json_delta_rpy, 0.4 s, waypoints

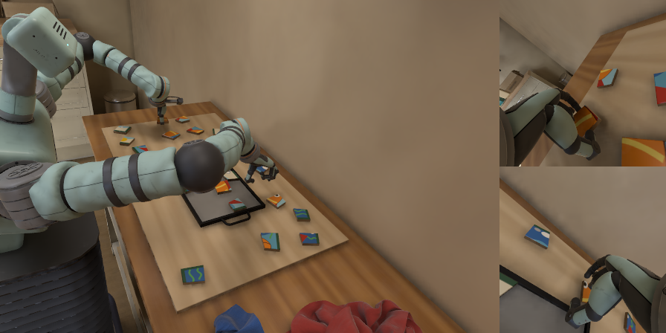R 668 -164 58, 0 0 -100, 98 -19 0, 26, tips 13 13 91, 13 66 92, 6 36 62. L 529 356 41, 0 0 -100, -26 -96 0, 24, tips 14 -14 91, 14 -64 91, 5 -38 53. Base. Camera 194 -817 627, 46 70 -54, 86 -49 10

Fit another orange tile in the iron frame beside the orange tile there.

{"right": {"position": {"x": 40.6, "y": -90.7, "z": -12.1}, "rotation": {"roll": -0.3, "pitch": 0.3, "yaw": -10.7}, "thumb": {"thumb_x": 0.0, "thumb_y": 0.2, "thumb_z": 0.2}, "index": {"index_x": -0.3, "index_y": -0.6, "index_z": 0.0}, "middle": {"middle_x": 0.0, "middle_y": 0.1, "middle_z": -0.5}}, "left": {"position": {"x": -0.6, "y": -72.3, "z": 19.2}, "rotation": {"roll": 0.1, "pitch": 0.1, "yaw": -26.0}, "grip": 0.11, "thumb": {"thumb_x": 0.4, "thumb_y": -6.5, "thumb_z": -1.2}, "index": {"index_x": 0.8, "index_y": 6.1, "index_z": -1.3}, "middle": {"middle_x": 0.0, "middle_y": 0.0, "middle_z": -0.1}}, "base": {"forward": 0.3, "left": -0.4, "turn_left": 0.0}}
